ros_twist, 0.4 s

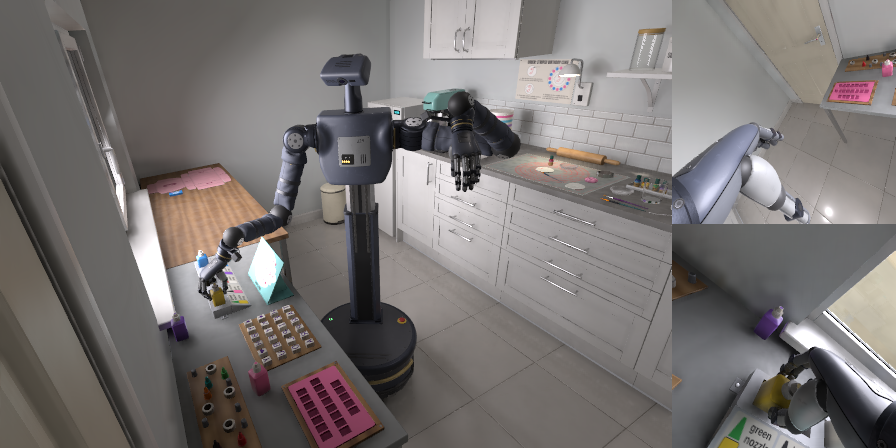R 485 -497 71, 0 0 -100, 56 -83 0, 37, tips 14 18 125, 24 70 126, 7 70 126, -10 42 56, -22 42 51. L 466 324 474, 0 0 -100, -100 0 0, 96, tips 15 12 123, 21 -106 124, 4 -106 125, -13 -107 122, -28 -104 102. Base. Camera 1537 117 860, -89 -13 -44, -11 99 -7

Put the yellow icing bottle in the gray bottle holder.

right_twist: {linear: {x: -0.002, y: 0.000, z: -0.021}, angular: {x: 0.00, y: 0.00, z: 0.00}}
right_gripper: {position: 0.022}
right_thumb: {thumb_x: 0.000, thumb_y: 0.000, thumb_z: 0.000}
right_index: {index_x: 0.000, index_y: 0.000, index_z: 0.000}
right_middle: {middle_x: 0.000, middle_y: 0.000, middle_z: 0.000}
right_ring: {ring_x: 0.001, ring_y: 0.003, ring_z: -0.002}
right_little: {little_x: 0.000, little_y: 0.000, little_z: 0.000}
left_twist: {linear: {x: 0.000, y: 0.000, z: 0.000}, angular: {x: 0.00, y: 0.00, z: 0.00}}
left_gripper: {position: 0.096}
left_thumb: {thumb_x: 0.000, thumb_y: 0.000, thumb_z: 0.000}
left_index: {index_x: 0.000, index_y: 0.000, index_z: 0.000}
left_middle: {middle_x: 0.000, middle_y: 0.000, middle_z: 0.000}
left_ring: {ring_x: 0.000, ring_y: 0.000, ring_z: 0.000}
left_little: {little_x: 0.000, little_y: 0.000, little_z: 0.000}
cmd_vel: {linear: {x: 0.000, y: 0.000}, angular: {z: 0.000}}
